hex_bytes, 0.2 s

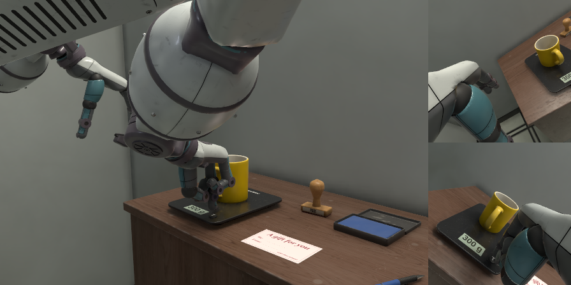R -8 277 789, 16 97 21, 60 -26 75, 0, tips 30 55 100, 26 60 154, 8 55 93. L -244 141 947, 0 100 0, -75 0 -66, 119, tips 22 14 152, 30 -130 154, 6 -130 154. Camera 1125, 0 19 98, 100 2 0

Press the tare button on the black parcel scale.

7FD7EF83F800800800FFF800800800800800800800800800801800800800800800000800800800800800800800800800
